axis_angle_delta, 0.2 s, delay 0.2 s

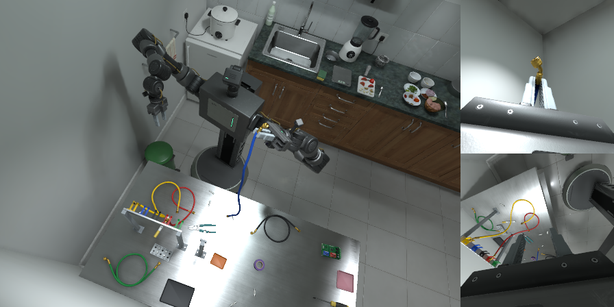R 437 -198 455, 18 24 -95, -97 -14 -22, 50. L 482 335 894, 68 -51 53, -46 -86 -23, 10. Base. Camera 971 449 1575, -46 -19 -87, -56 82 12

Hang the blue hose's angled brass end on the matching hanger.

right position: 0.0 0.0 0.0
left position: 5.4 -11.3 -2.2; rotation: 0.60 0.32 -0.73 5.5; gripper: 0.0
base: 0.0 0.0 0.0
